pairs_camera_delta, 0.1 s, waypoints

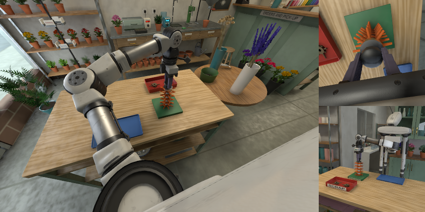R 49 -127 595, 0 66 75, 29 72 -63, 39. Base. Camera 560, 0 -66 -75

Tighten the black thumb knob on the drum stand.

position x=+2 y=-1 z=+0 rotation rx=-0.5 ry=+26.6 rz=+29.9 grip=-39 | base forward=+0 left=+0 turn_left=+0.0
